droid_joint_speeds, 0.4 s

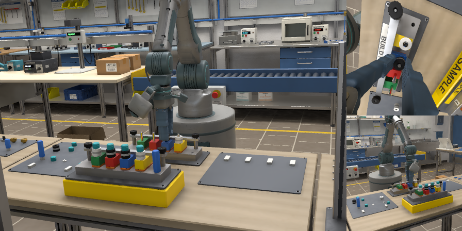R joints 5 18 122 0 39 94, 467 -42 80, 2 0 -100, 99 -16 2, 23. Torso joints 115. Base. Camera 1765 273 496, -95 -20 -25, -19 98 -6

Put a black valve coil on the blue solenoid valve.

[0.00, 0.03, 0.01, 0.00, -0.04, 0.00, 0.83, 0.000, 0.000, 0.000, 0.000]
